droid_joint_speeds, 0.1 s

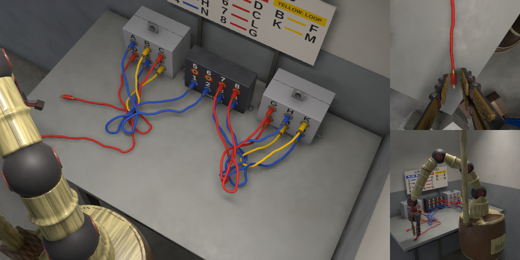R joints -60 25 28 98 0 29 -62, 298 469 56, 0 -1 -100, -85 -53 1, 26. Torso joints 262. Base. Camera -112 -385 1450, 44 23 -87, 50 -86 2

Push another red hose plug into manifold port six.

[0.02, 0.16, 0.06, -0.09, 0.00, -0.13, -0.02, 0.80, 0.000, 0.000, 0.000, 0.00]
